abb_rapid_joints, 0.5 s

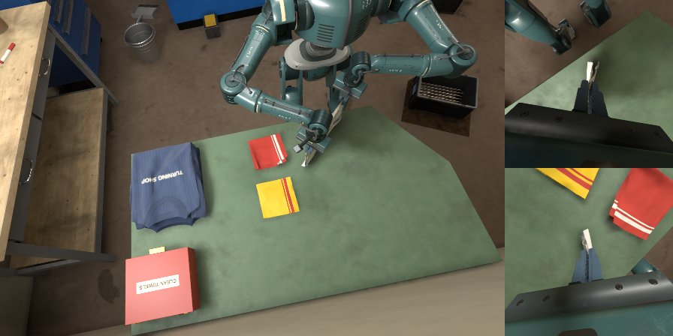R joints 83 41 -89 98 85 -90 -76, 463 -182 942, -4 -4 -100, -72 -69 6, 2. L joints 81 18 -93 125 82 -88 61, 274 7 942, -4 -4 -100, 71 70 -5, 5. Torso joints 423. Base. Camera 875 -401 1843, -39 -1 -92, 17 98 -8
T_ROB_R: MoveAbsJ [83.0,40.8,-89.2,98.5,85.0,-90.5,-76.1], vmax, fine, tool0;
T_ROB_R: g_MoveTo 2.2;
T_ROB_L: MoveAbsJ [81.4,18.4,-92.6,124.6,81.7,-87.8,60.7], vmax, fine, tool0;
T_ROB_L: g_MoveTo 5.4;
Set_torso [422.6];
Set_base [0.0,0.0,0.0];

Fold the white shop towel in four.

T_ROB_R: MoveAbsJ [80.0,28.5,-92.4,82.5,82.9,-88.6,-79.7], vmax, fine, tool0;
T_ROB_R: g_MoveTo 0.0;
T_ROB_L: MoveAbsJ [76.6,28.1,-95.3,120.3,78.5,-81.3,47.1], vmax, fine, tool0;
T_ROB_L: g_MoveTo 6.6;
Set_base [0.0,-0.2,0.0];
